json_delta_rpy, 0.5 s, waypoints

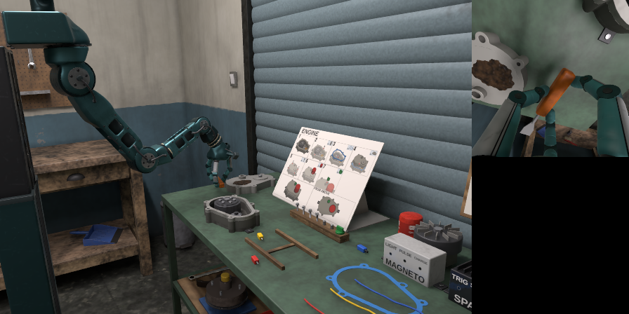R 578 130 72, 1 7 -100, -99 13 0, 50, tips 0 -11 154, 39 22 153, -39 22 153. Base. Camera 40 -1237 520, 40 89 -24, 91 -42 -5

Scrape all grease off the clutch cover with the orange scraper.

{"arm": {"position": {"x": 20.2, "y": -3.9, "z": 30.0}, "rotation": {"roll": 5.9, "pitch": -0.8, "yaw": -20.5}, "grip": 0.24, "thumb": {"thumb_x": 0.0, "thumb_y": 17.2, "thumb_z": -9.3}, "index": {"index_x": -2.8, "index_y": -1.9, "index_z": -0.3}, "middle": {"middle_x": 2.8, "middle_y": -2.9, "middle_z": -0.3}}}
